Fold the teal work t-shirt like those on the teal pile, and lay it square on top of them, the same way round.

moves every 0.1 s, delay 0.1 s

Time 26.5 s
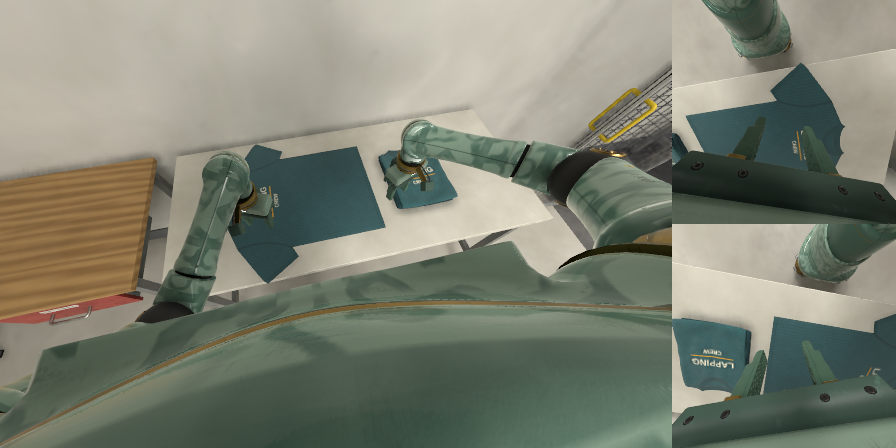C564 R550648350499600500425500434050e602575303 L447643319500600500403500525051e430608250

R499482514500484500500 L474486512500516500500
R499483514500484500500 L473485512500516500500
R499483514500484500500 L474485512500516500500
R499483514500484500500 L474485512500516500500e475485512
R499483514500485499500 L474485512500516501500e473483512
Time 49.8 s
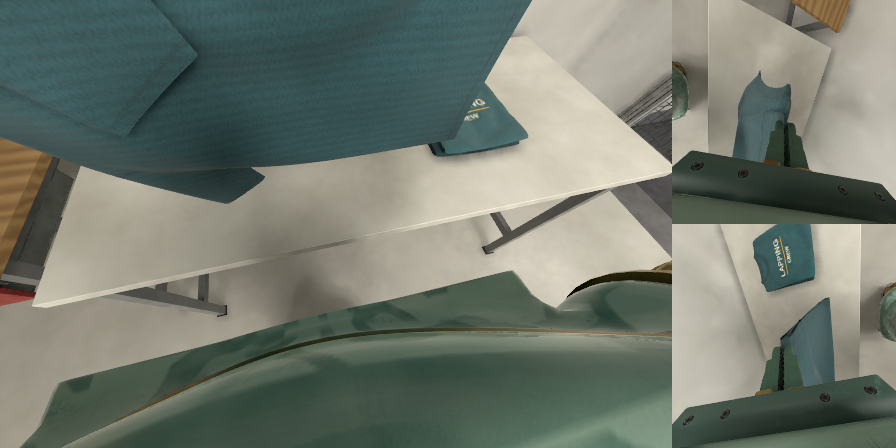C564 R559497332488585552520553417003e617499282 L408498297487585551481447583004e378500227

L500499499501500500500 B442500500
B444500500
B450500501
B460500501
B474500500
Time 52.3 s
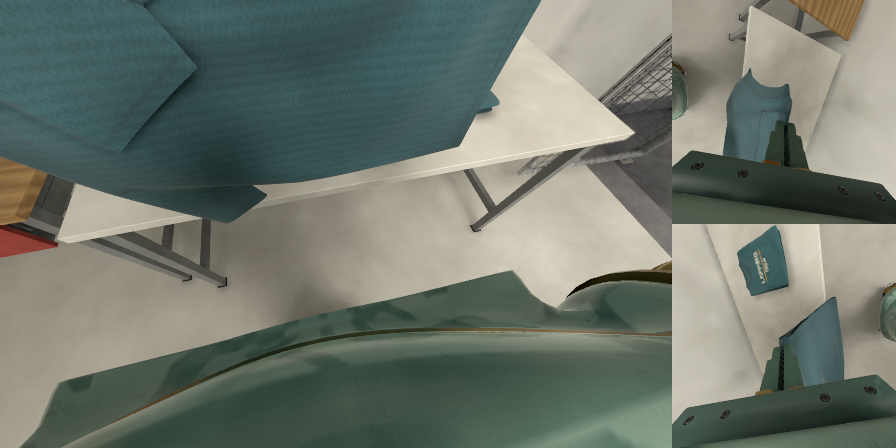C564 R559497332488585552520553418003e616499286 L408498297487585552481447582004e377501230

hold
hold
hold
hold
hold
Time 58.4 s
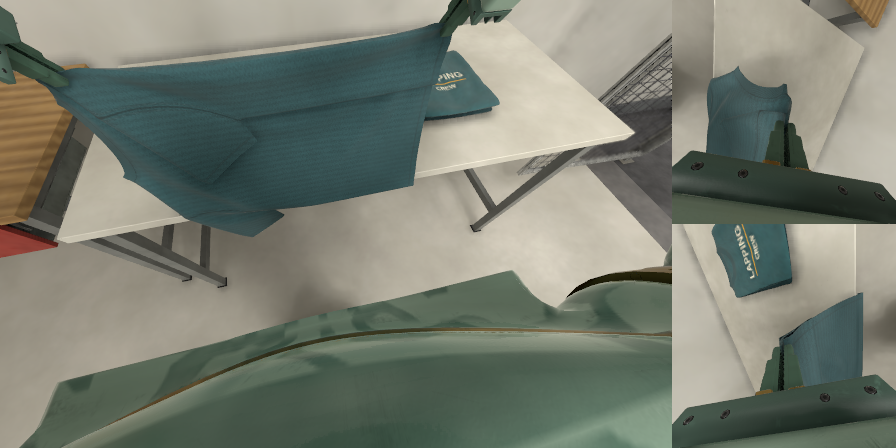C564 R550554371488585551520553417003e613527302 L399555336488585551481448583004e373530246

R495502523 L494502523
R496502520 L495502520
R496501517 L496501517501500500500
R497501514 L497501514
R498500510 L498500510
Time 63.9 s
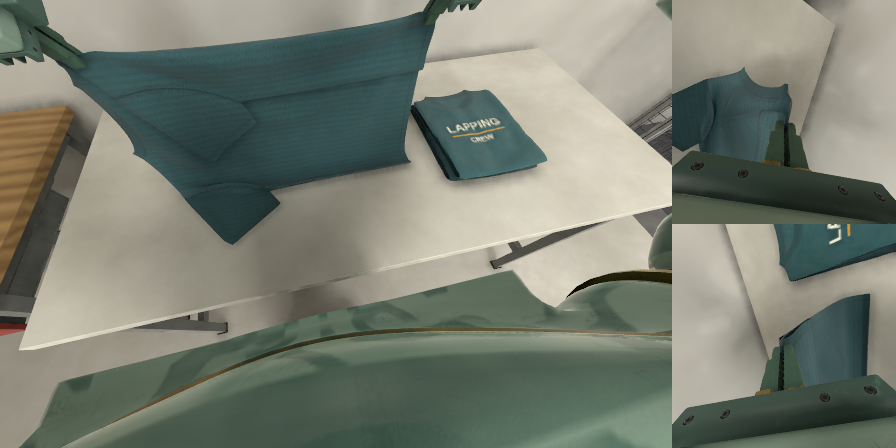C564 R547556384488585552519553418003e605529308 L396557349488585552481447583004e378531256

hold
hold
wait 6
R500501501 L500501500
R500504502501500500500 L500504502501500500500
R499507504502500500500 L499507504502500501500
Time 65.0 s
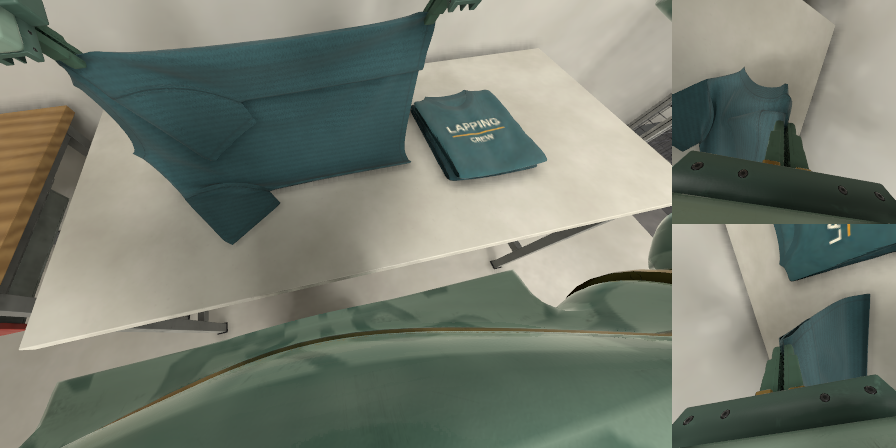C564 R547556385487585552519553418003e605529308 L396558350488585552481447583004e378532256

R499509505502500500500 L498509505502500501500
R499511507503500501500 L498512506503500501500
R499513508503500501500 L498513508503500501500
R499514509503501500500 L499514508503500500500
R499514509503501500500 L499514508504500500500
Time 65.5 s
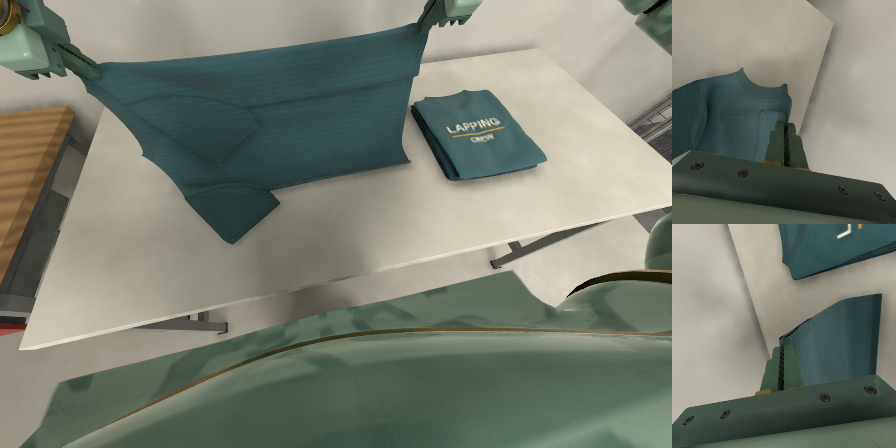C564 R546563388487582555519557420003e604533309 L395564354487582555482443580004e378536256

R499515506504500501500 L499515505504500501500
R499515502504500501500 L499515502504500501500
R501514497503500501500 L500513497503500501500
R502512493502500500500 L501511492
R503508488 L503508487
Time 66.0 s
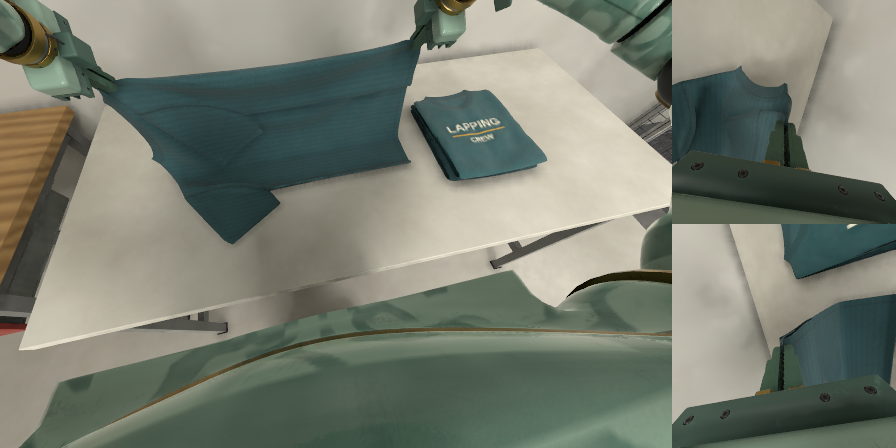C564 R546571390486579560518561423003e606538308 L394572355486579560482439577004e377540254

R503506484501500500500 L504506484501500500500
R504505483 L504505483
R504505483 L504505483
R504505483 L504506483
R504506483 L503506483
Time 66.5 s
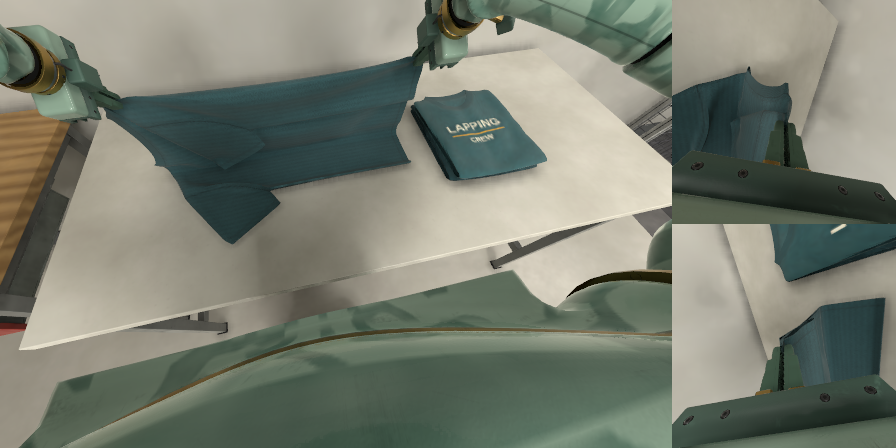C564 R548575382486578561518562424003e612539304 L396576347486578561482438576004e373542247

R504508484 L503507484
R504510485 L503509485
R504510486 L504510486
R503510486 L503510486
R503510485 L503510486
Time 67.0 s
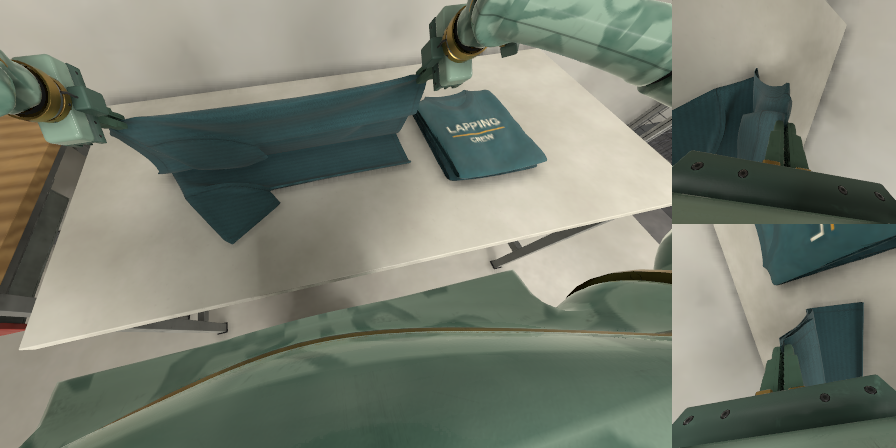C564 R550580374486579560518562424003e617541299 L398581339486578560482438576004e371543241

R503509486 L503509486
R503508488 L503508487
R503507490 L502507489
R502505492 L502505492
R502503494 L501504494
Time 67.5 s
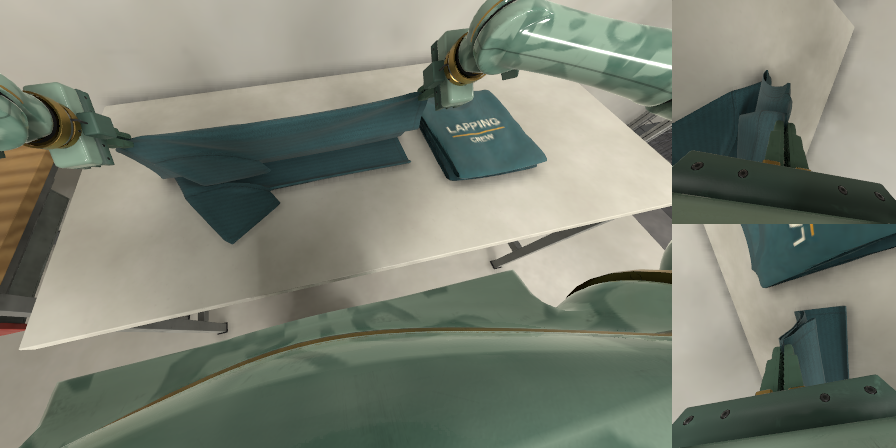C564 R551585367486579560518562423003e620542296 L400586332486578560482438576004e370544236

hold
hold
hold
hold
hold
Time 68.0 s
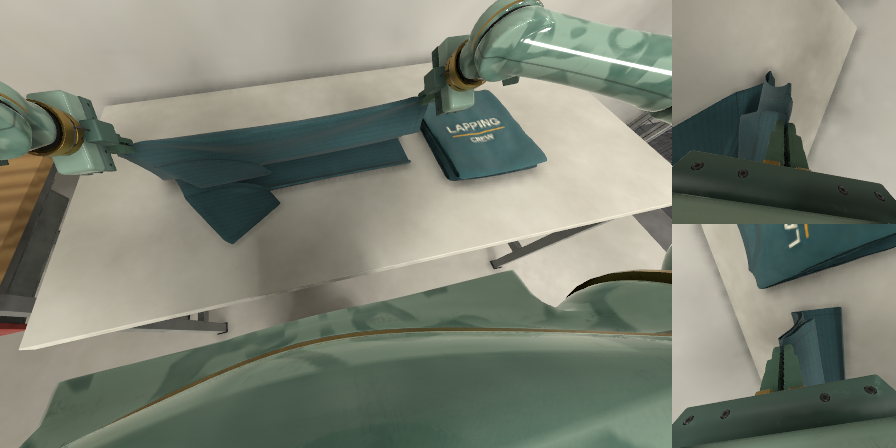C564 R552585366486579560518562423003e621542295 L400587331486579560482438577004e370544236

L500498500
hold
hold
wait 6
R501503497 L500503497
R501508494 L501508494
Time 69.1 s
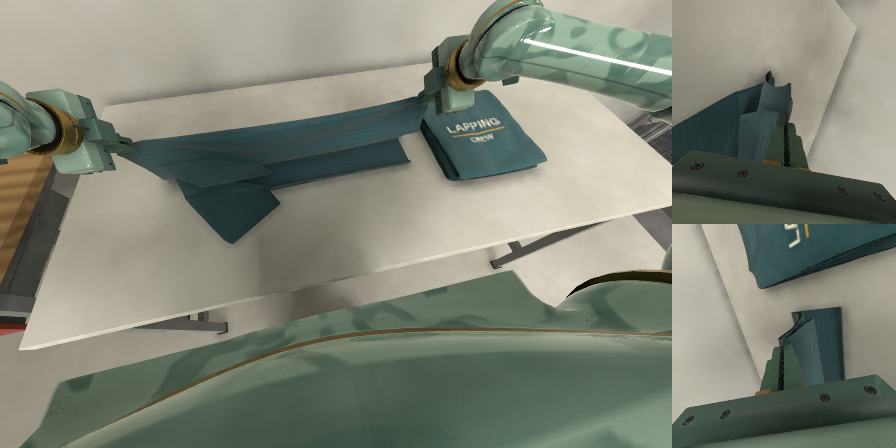C564 R552586366486579560518562423003e621542295 L400587331486579560482438577004e369545236

R502514490 L502513490
R503517487 L503517487
R504520485 L503520485
R504522485 L503522485
R504522485 L503522485
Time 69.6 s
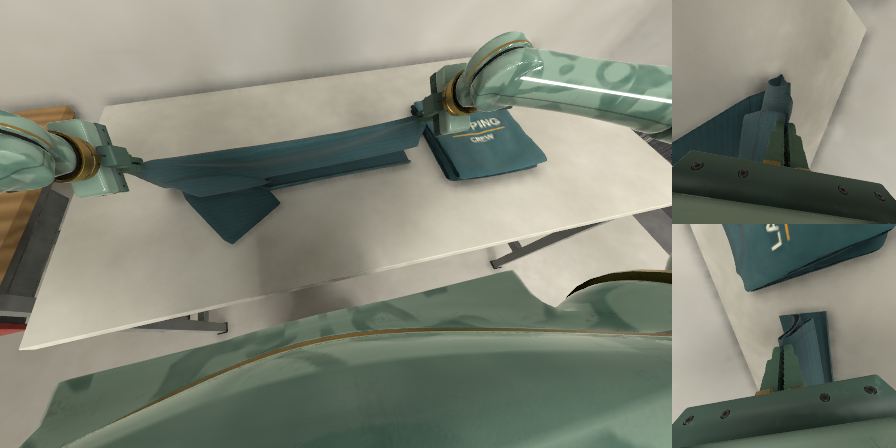C564 R553597359486579560518562423003e624545292 L402598324486579560482438576004e369547231

R504522484 L503522484
R503522483499500501500 L504521484499500500500
R504520483 L504520483
R505517481 L504518480
R505515478 L505515478
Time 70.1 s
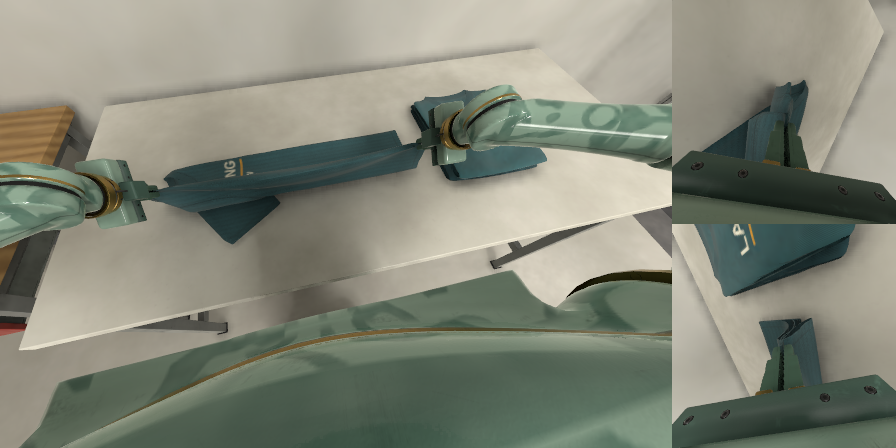C564 R555607350486579560517561423003e627548287 L404608315486579560482439577004e368550225

R505513476 L505513476
R505513476 L505512476
R506513476 L505513476
R506513477 L506513477
R506512478 L505512478
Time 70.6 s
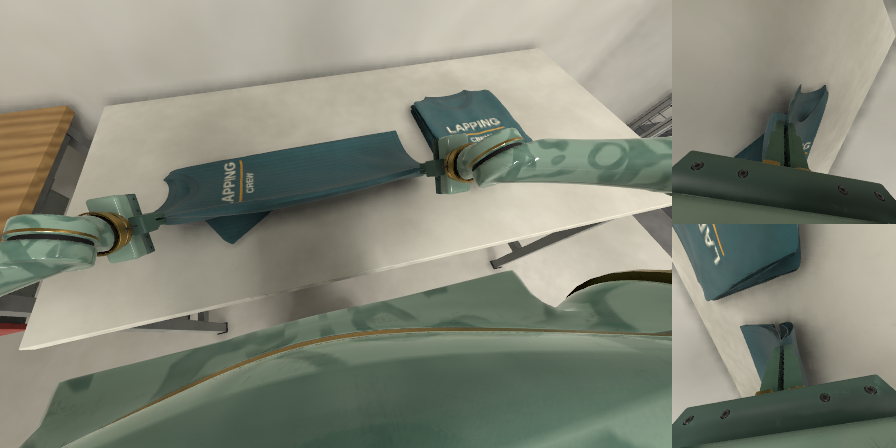C564 R558615338486579560517561423003e630549281 L406616303486579560482439577004e368550218

R505511479 L505511480
R504509484 L503508484
R502506489 L502506488
R501503494
hold
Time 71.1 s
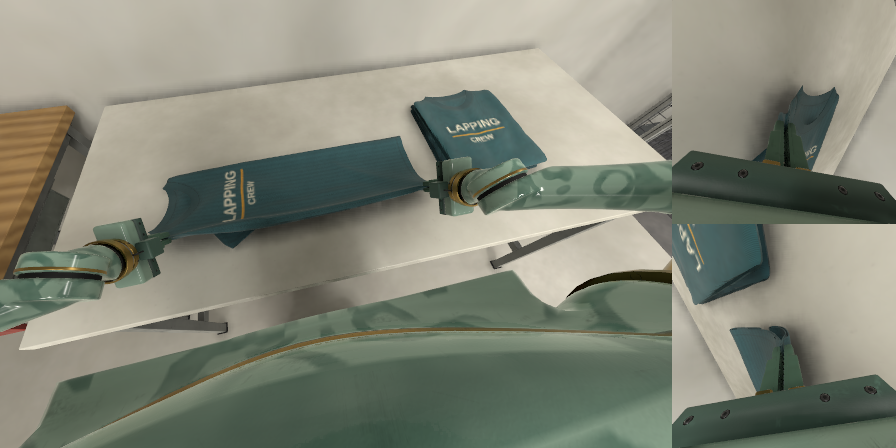C564 R560619330486579560517561423003e632550277 L408620295486579559482439577004e368550215

L500499500
hold
hold
hold
L500500500501500500500
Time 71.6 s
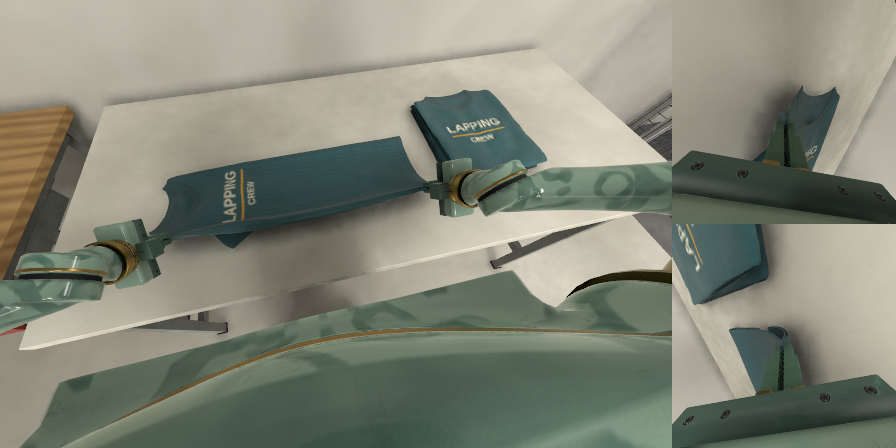C564 R560619330486579560517561423003e632550277 L408620295486579560482439577004e368550215

hold
hold
L500499499
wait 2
R501502497501499500500 L500502498
R501505495 L501505495
R502507493 L502508492
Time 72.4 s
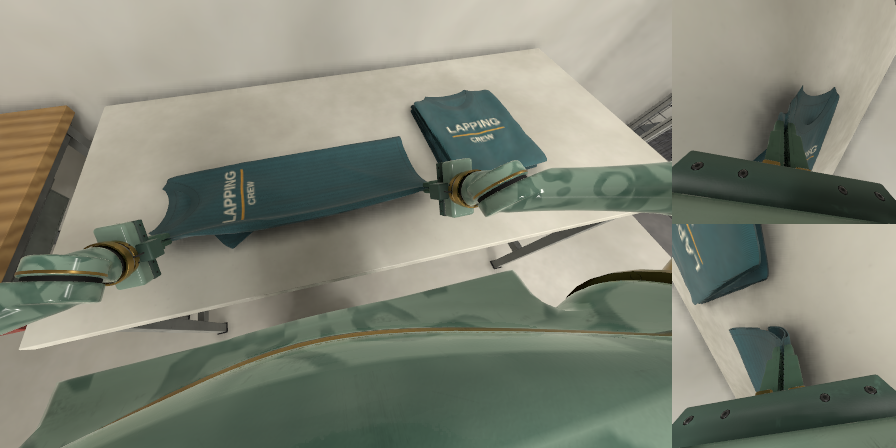C564 R560620330485579560518562423003e632550277 L408621295486579560482438577004e368551214

R502508492500500499500 L502509491
R503509491 L502509491
R502509491 L502509491
R502509490 L502509491
R502509490e500500500 L502509491501500500500
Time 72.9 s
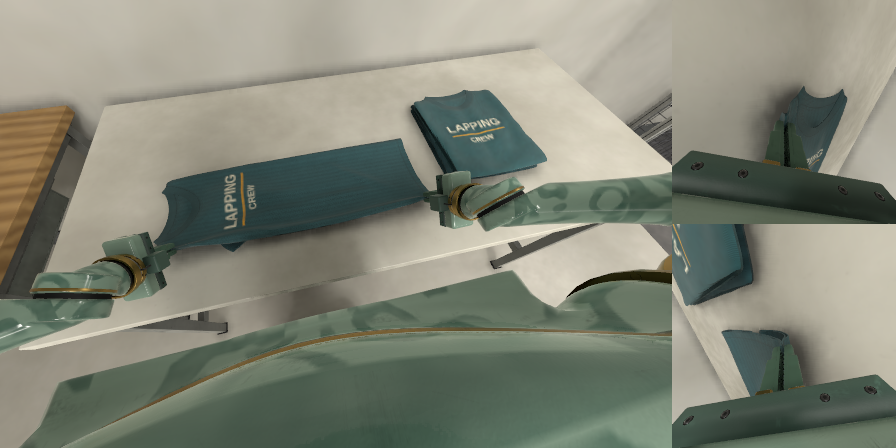C564 R561625325486579560518562423003e632551276 L409626290486579560482439577004e368552213

R502508492 L502508492
R502506494 L502506493
L501503496
hold
hold
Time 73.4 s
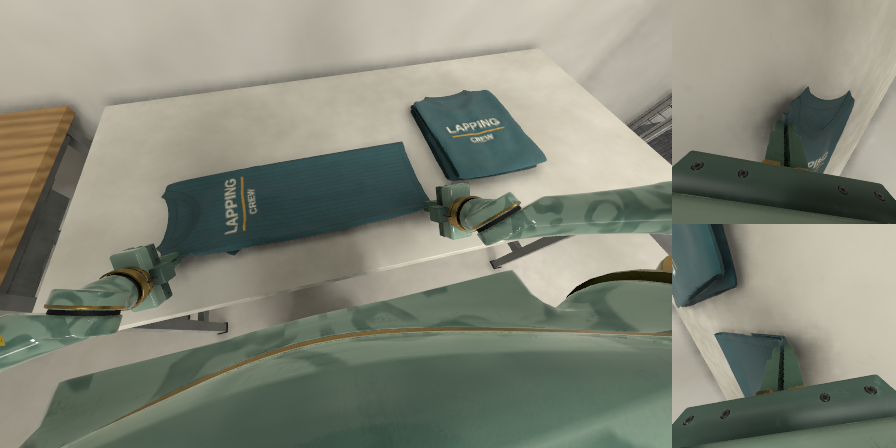C564 R562628322486579560518561423003e632552276 L410629287486578561482438576004e368553212

hold
R500500500501500500500
R500498500 L500498500
R500495500 L499495501
R500490501 L499490502
R500486502 L499486502
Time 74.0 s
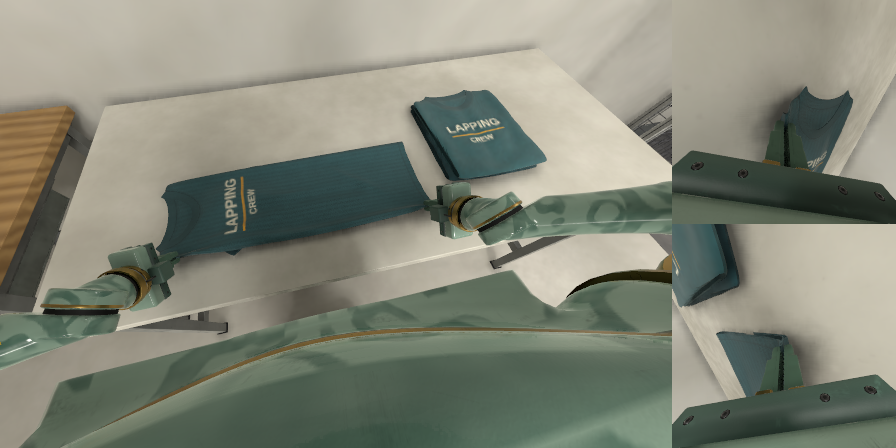C564 R562626323486578560518562424003e633551275 L410627287486578561482438576004e368552212

R500482503 L499483502499500500500
R499481503 L499481503
R500485503500501500500 L499480504
R500492502 L499481505
L499485505
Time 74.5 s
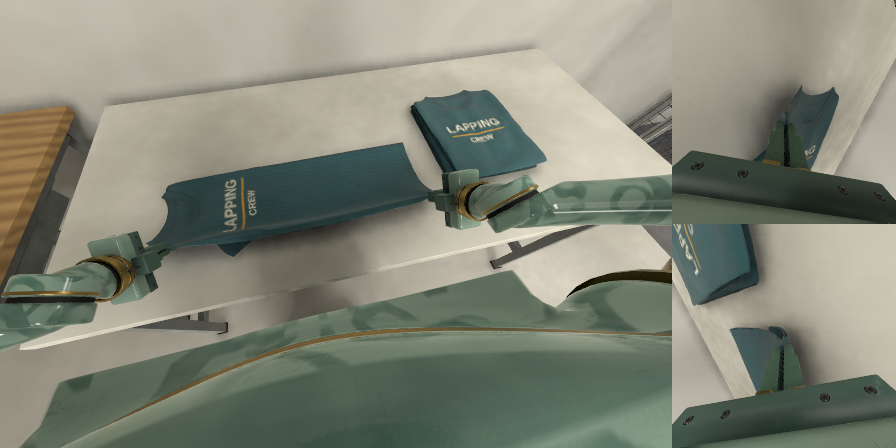C564 R561618324486579560518562423003e634548274 L409616290487579560482439577004e367548210

hold
hold
hold
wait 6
R500497500 L500495502501500501500
R500491500e501495496 L500488501e501499495
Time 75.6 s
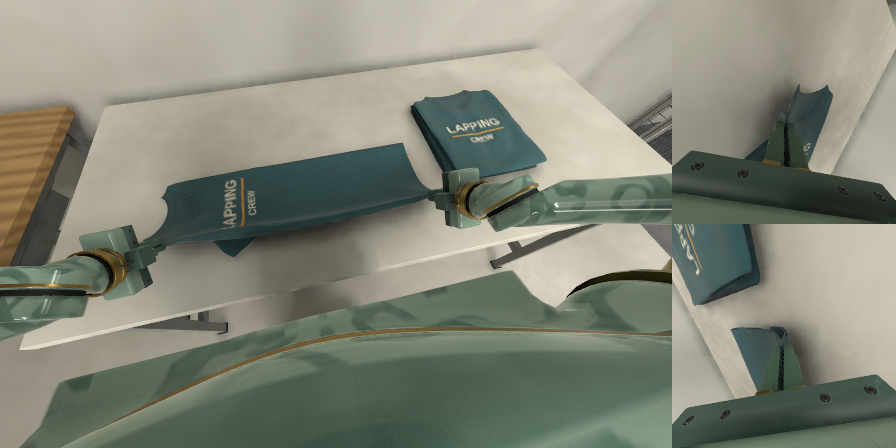C564 R561618324486579560518562423003e634548274 L409616290486579560482439577004e367547210

R500483500501500500500e501489493 L501483497e503495490
R501476498e501483492 L501478495e503487490
R501472499e502481492 L500473498e502483493
R500474500e502483492 L499475501e502483495
R500479500e501485494 L500479501e502485496
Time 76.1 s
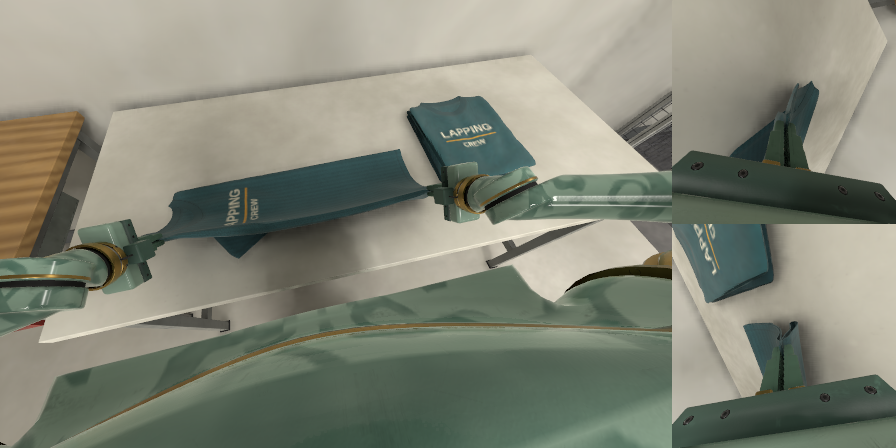C564 R561616328486578561518562424003e634549274 L409613293486579560482438577004e368550210

R500481500e500486494 L500480500e502486496
R500485500e499488495 L500484499e503488496
R500493500500500500500e499494495 Le502494498
R500498500e500500497
hold
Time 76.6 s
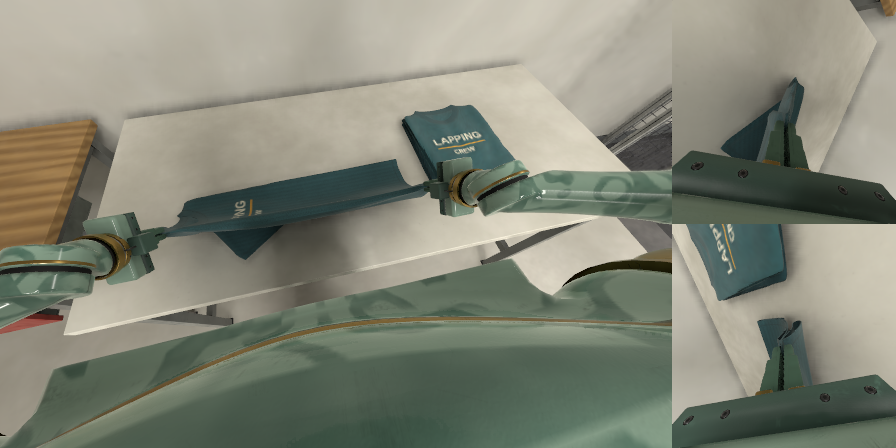C564 R560619331486578561518562424003e633555275 L408616297486579560482438577004e368555212

hold
L500498500500500500500
hold
hold
hold
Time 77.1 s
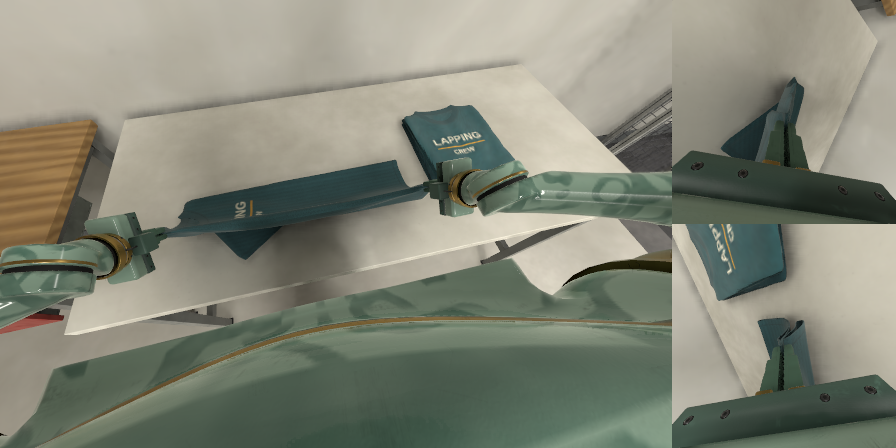C564 R560619331486578561518562424003e633554275 L408616297486579560482438577004e368555211

hold
hold
hold
hold
hold
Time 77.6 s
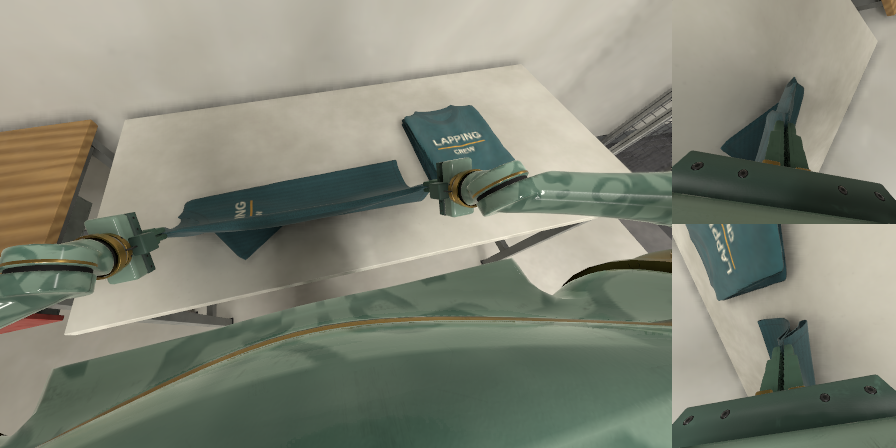C564 R560619331486578561518562424003e633554275 L408616297486579560482438577004e368555211

hold
hold
hold
hold
hold
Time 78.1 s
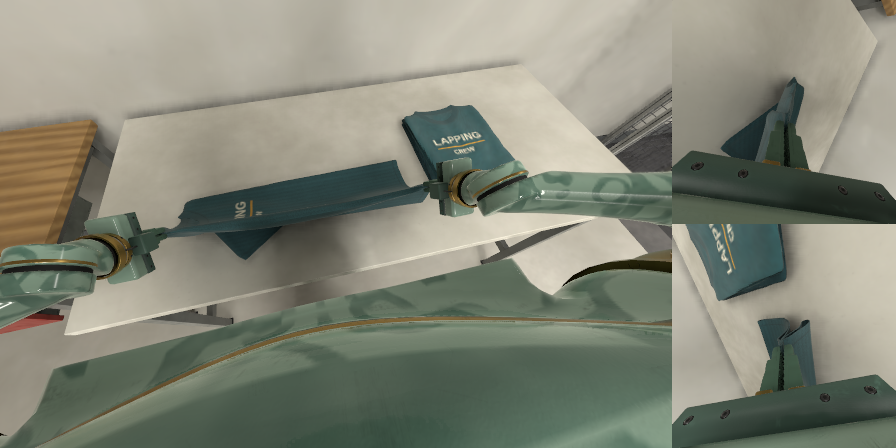C564 R560619331486578561518562424003e633554275 L408616297486579560482438577004e368555211

R500501503 L499502501
R499502506 L499505504
R497503510499500500500 L498509508
R497505513 L497512510
R498510512 L498515509500500500500
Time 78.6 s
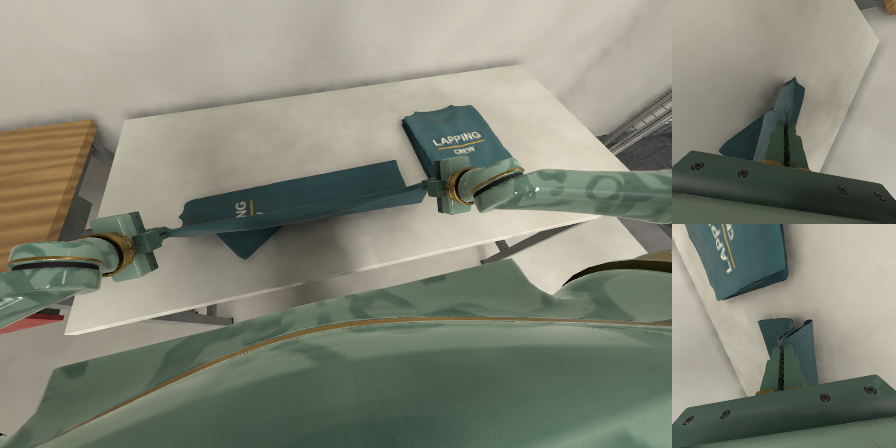C564 R559620334486579560518561423003e631557277 L407619299486579560482438577004e369558213

R498514508 L499517507
R499516501 L500517502
R501515496 L501517497
R502514490 L502515491
R503513486 L503514486
